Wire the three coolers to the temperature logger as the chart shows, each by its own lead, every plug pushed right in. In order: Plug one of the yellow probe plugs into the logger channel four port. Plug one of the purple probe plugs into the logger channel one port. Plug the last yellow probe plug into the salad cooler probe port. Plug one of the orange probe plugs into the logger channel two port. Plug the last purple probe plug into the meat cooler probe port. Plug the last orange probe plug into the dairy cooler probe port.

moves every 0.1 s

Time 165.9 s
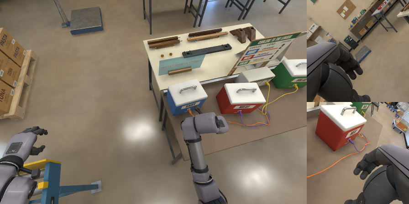C560 R572668311498600507596500527050t515514624i523579625m505579626r489540566l473538560e552654227 L382646290483592535506536407040t515481624i523425626m505426625r487425622l466425610e393629171 E485560

done
